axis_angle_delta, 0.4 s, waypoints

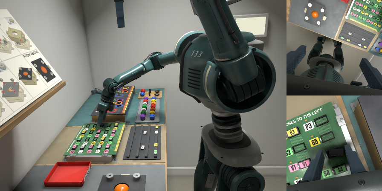R 512 -384 926, 34 -11 -93, -30 -95 0, 43. L 353 0 1438, 0 0 -100, 0 -100 0, 110. Base. Camera 339 830 1482, -5 -94 -34, -100 7 -7

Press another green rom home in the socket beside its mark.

right position: -0.1 -0.2 -0.5; rotation: -0.35 -0.86 -0.38 23.5
left position: 0.0 0.0 0.0
base: 0.0 0.0 0.0
